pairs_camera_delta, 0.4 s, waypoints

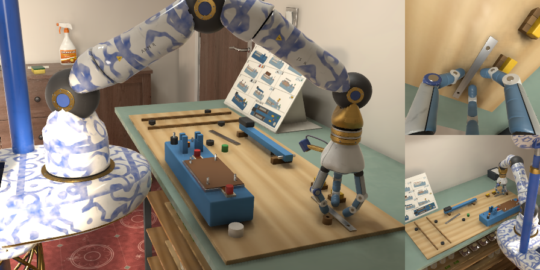R 286 152 941, -3 95 32, 96 -6 27, 34, tips 0 -25 147, 22 13 147, -21 12 147. Base. Camera 470, 2 -95 -32

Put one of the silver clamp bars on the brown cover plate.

position x=+0 y=+6 z=+2 rotation rx=-0.1 ry=+0.7 rz=+0.2 grip=-4 thumb thumb_x=+0 thumb_y=+4 thumb_z=+0 index index_x=-3 index_y=-1 index_z=+0 middle middle_x=+2 middle_y=-1 middle_z=+0 | base forward=+0 left=+0 turn_left=+0.0
